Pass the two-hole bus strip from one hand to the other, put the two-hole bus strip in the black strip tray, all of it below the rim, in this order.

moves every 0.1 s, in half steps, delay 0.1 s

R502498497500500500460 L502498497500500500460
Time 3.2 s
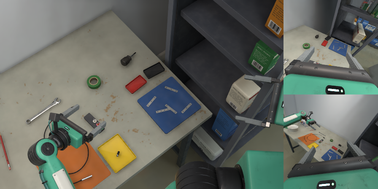C562 R567713357411527537524458588110e704706364 L451757362554540574583492444110e467765247

R500504497500502500460 L507500500500504503460
R492514497499504502460 L517506504501510506460
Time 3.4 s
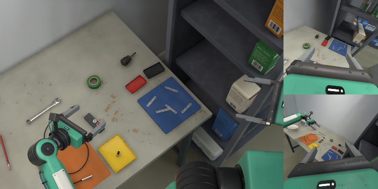C562 R566713357411527537524459588076e703706364 L451757363554540574582493443085e467765248

R485528497497506500464 L529514511503516510460
R478540497496510499500 L542520517505524513460
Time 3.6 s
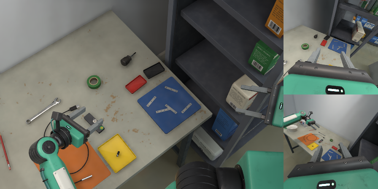C562 R565717357412527539526460588040e700710365 L454759364557541571579496439070e467765249

R475546497494512498500 L547522521506528516460
R475548494494514498500 L547524521506530516468
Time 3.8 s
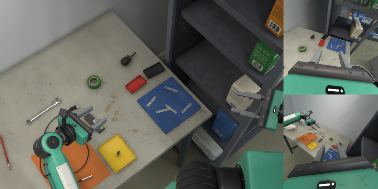C562 R561722357414529542530462587040e695716367 L459761366562543565572502430036e465765252

R475546494496514499500 L548524519504530515500
R475546494494512501500 L548524519503528517500
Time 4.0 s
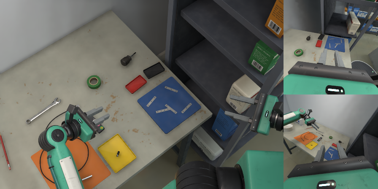C562 R558727357417530546535463586040e689722367 L464764369567546559563507423026e463765255

R476548496494512501500 L548524519505528518500
R476548496496512499500 L548524519506530516500
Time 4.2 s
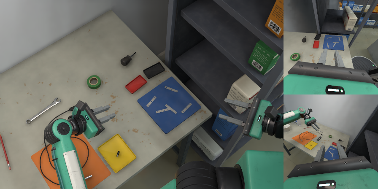C562 R555733357419531549539465585040e684729367 L470767371570550552553513416026e461764258

R473548496496512499500e453558491 L546524518504530515500
R473548496496514499500 L545524519506528516500
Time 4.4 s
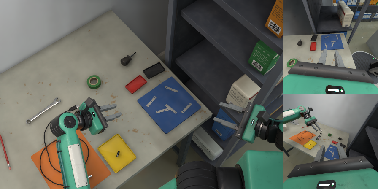C562 R552739357421532552542466584040e679735366 L475770374572553544542517411026e459763262

R475548494496514499500 L545524519506528516500
R475546494494512501500 L546524518505530518500
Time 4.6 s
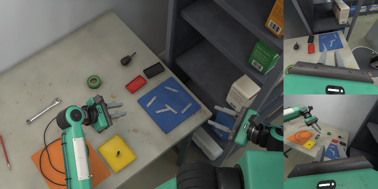C562 R549744356424533556547468582040e673741365 L480773376573556538531521407026e457762266

R477544494494512501500 L543524518504528515500
R479540495496510499500 L537520516505524513500
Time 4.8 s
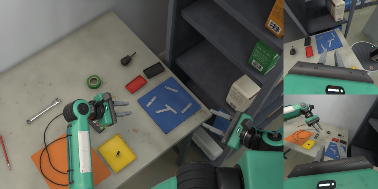C562 R546749356427534559551470581040e669746363 L484776378574560530519524405026e454761271

R483532496497508498500 L529514511504518512500
R489524495496506499500 L523510506501514508500
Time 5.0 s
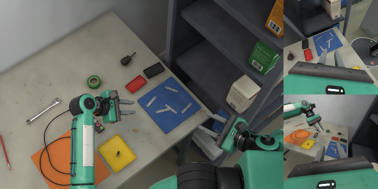C562 R544753356429536560553470580040e666749362 L488778380573563526511526404026e453760274

R495510497 L514506505501508506500
R501502498500502500500
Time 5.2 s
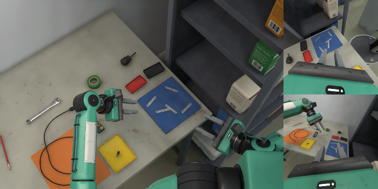C562 R543755356429536561554472579040e665750361 L489779381572565523507527404026e453760276

hold
hold
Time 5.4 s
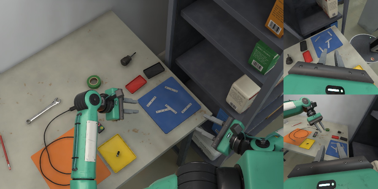C562 R543755356430536562554471579040e664750361 L489779381572565523507527404026e453760276

hold
R501498498
L502496497
R502498497 L505496496
L505496496
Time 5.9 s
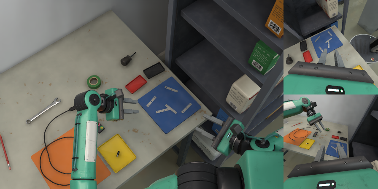C562 R543755356430536561554471579040e664750361 L489779381572565523507527404026e453760276

hold
hold
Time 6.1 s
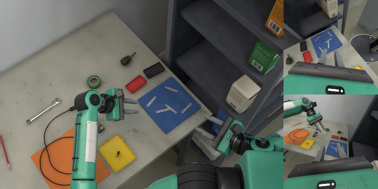C562 R543755356430536561554471579040e664750361 L490779381572565523507527404026e453760276

hold
R500500500
R492504511498502499500e496512492
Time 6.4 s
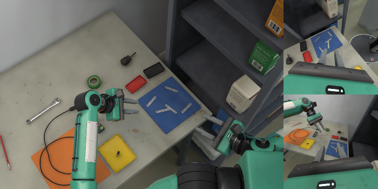C562 R543755356430536561554471579040e664750361 L490779381572565523507527404026e453760276

R480514528497504498500e488528482
R468528546493504495500e481540472 L501498498
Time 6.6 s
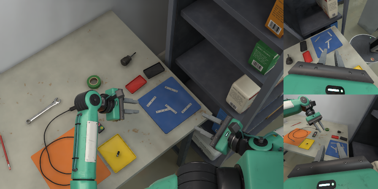C562 R541757359431538562555472578040e663753359 L490779381572565523507527404026e453760276

R460542564489506495500e473552462
R458556578485510494500e466562451
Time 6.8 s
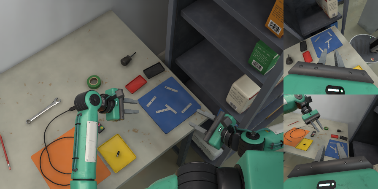C562 R536761366433542562556474578040e660759355 L490779381572565523507527404026e453760276

R463574587480512493500e461568441
R473590586477510494500e460568432
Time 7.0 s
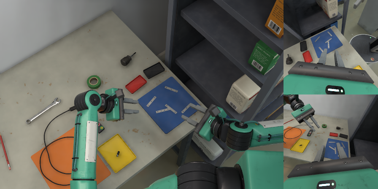C562 R532769376437548561559478578040e656766349 L489779381572565523507527404026e453760276

R484604579473510496500e460564428
R496612565471510496500e462556429
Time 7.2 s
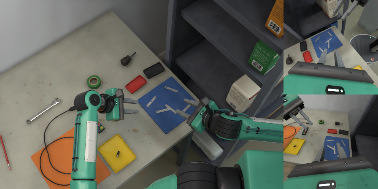C562 R529781385441556558562485577040e652773341 L489779381572565523507527404026e453760276

R504612549472508498500e464548433
R510604531477508498500e470538442
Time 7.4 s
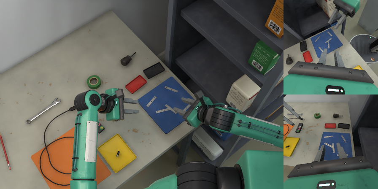C562 R530794391443563553564493577040e648778334 L489779381572565523507527404026e453760276

R510584517481506499500e478526455
R510552507488504499500e485514472
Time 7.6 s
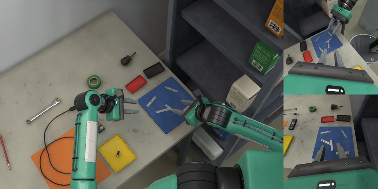C562 R530804393444567549565499576040e645781329 L489779381572565523507527404026e453760276

R506522502e492506487
hold
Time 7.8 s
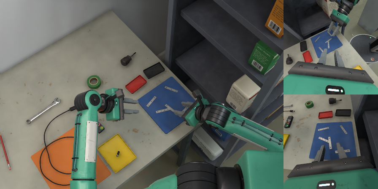C562 R531807394445568548566500575040e645782327 L490779381572565523507527404026e453760276

hold
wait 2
R493508500502500504481e502494511
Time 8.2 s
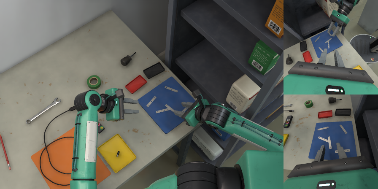C562 R531807394445568549566500575040e645782327 L490779381572565523507527404026e453760276

R486518502507500507500e506490519
R484528506509498509500e505488521
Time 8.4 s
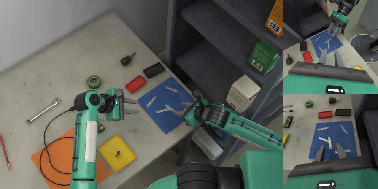C562 R530808394444566550566500575022e645781329 L490779381572565523507527404026e453760276

R484530506506498509500e502488518
R490524503e499494509
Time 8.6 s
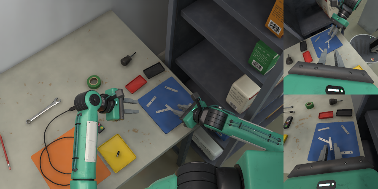C562 R528812395441563551566500575021e646780331 L490779381572565523507527404026e453760276

R496518499502500504500e496500499
R500512497e495502497
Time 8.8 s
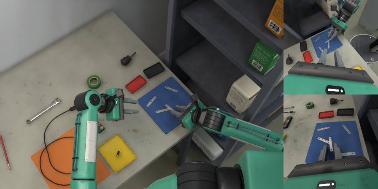C562 R527814396440562552566500575021e645780331 L490779381572565523507527404026e453760276

R502506497e497500498
R501502498e497500500
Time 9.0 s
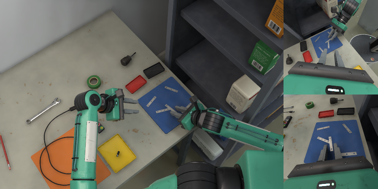C562 R527816395440561552566500575021e645780330 L489779381572565523507527404026e453760276

Re496500502
hold
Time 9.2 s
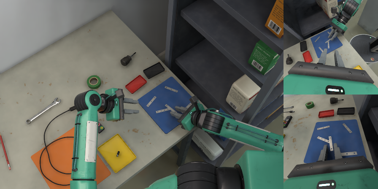C562 R527816395440561552566500575021e645780330 L490779380572565523507527404026e453760276

hold
R501502498500500500479
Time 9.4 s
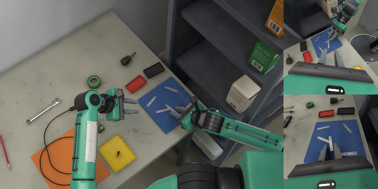C562 R527816395440561552566500575021e645780330 L490779381572565523507527404026e453760276

hold
hold
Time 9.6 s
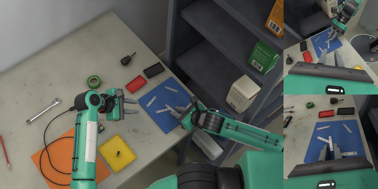C562 R527816396440560552566500575009e645780330 L490779381572565523507527404026e453760276

hold
R502498497 L507500500502504501500
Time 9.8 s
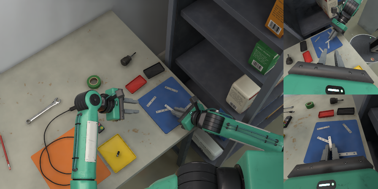C562 R527816395440561552566500575009e645780330 L490779381572565523507527404026e453760276

R502490497 L514506505502510504500
R502480494502500497500 L526512511503516510500
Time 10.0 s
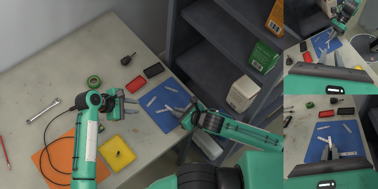C562 R527815395440561552566500575009e646780330 L491780381572566521503528404026e452760278

R502470490506498495500 L539520518504524515500
R503466485510498492500 L544524521505530518500
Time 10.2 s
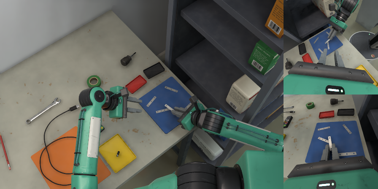C562 R527812394441561553565497576009e646780331 L495782383570569516493529405026e452759283

R504464481512500489500 L544524521505532518500
R503462478514500488500 L545526522506532516500
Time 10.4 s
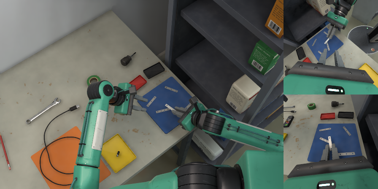C562 R527809392443561556565491576009e646780331 L500785386567574508479530407026e451758290

R502462477514498488500e494500498 L543526523506532516500e517510566
R502464480512498489500 L544524524506532519500
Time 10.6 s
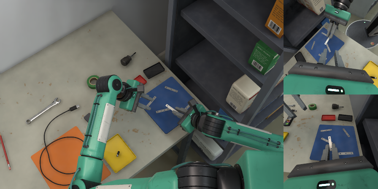C562 R527805390446561558564484575009e646780331 L504789389563578502466530411026e453759297

R504468481511498491500 L545524522506530519500
R503472485510500492500 L541522522506528516500
